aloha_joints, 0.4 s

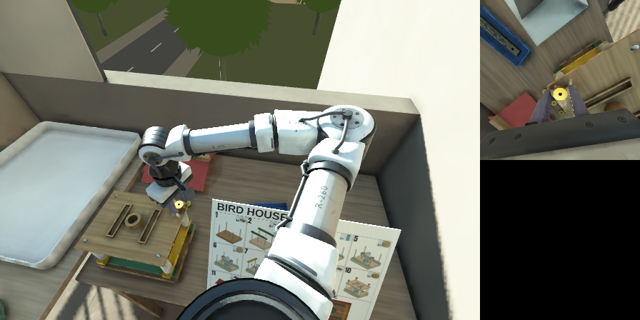R joints 30 99 -96 126 -87 80 -149, 573 209 174, 0 0 -100, -90 44 0, 33. Torso joints 666. Base. Camera 250 7 717, 68 6 -73, 9 -100 0
[0.525, 1.720, -1.672, 2.192, -1.512, 1.400, -2.600, 0.30, 0.666, 0.000, 0.000, 0.000]

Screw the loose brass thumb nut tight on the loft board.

[0.524, 1.719, -1.673, 2.192, -1.513, 1.400, -2.653, 0.14, 0.666, 0.000, 0.000, 0.000]
